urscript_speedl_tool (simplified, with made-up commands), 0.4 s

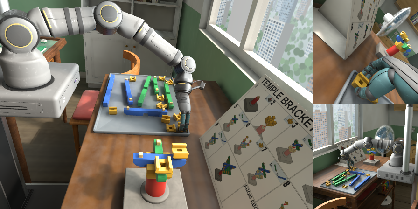R 139 462 650, 0 100 -9, -4 -9 -99, 28, tips 13 19 104, 20 60 106, 5 59 105. Base. Camera 493, 5 51 86, 100 -10 0

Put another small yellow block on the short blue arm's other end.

speedl(in_tool([-0.058, 0.149, -0.111, 0.00, 0.00, 0.00]), a=5)
rq_move(213)
set_thumb([0.000, 0.000, 0.000])
set_index([0.000, 0.000, 0.000])
set_middle([0.000, 0.000, 0.000])
set_base([0.000, 0.000, 0.000])
